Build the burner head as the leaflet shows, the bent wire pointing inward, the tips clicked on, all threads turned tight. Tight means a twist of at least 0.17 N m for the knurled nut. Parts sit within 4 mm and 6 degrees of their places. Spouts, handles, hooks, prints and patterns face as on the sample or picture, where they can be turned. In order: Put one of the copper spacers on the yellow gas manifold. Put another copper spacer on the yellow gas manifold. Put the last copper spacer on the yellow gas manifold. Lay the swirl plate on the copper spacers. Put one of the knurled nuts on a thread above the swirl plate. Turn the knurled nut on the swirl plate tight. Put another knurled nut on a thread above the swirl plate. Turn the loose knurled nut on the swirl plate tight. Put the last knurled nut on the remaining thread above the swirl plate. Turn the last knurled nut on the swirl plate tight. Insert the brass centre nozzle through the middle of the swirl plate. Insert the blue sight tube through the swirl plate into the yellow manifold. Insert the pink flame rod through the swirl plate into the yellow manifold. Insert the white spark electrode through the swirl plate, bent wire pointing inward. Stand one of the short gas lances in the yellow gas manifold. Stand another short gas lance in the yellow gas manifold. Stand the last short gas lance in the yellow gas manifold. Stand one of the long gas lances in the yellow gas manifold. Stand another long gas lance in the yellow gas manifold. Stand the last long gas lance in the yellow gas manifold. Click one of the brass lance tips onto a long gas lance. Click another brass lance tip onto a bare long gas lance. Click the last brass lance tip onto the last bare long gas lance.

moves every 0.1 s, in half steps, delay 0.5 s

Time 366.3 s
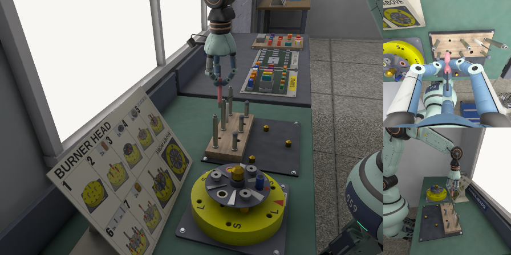C531 R524584458500600500577500564008t500489645i511505645m490506646e596496411

R506524395
R503524398t500516491i477490485
R503532410
R505540424
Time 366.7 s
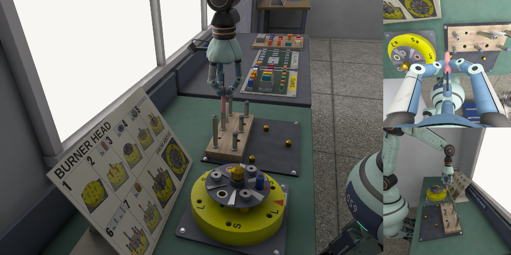C531 R525586435500600501576499564008t500489645i511505645m490506646e602493403

R503540451
R501532477
R500518494
Ri477491486m519485486
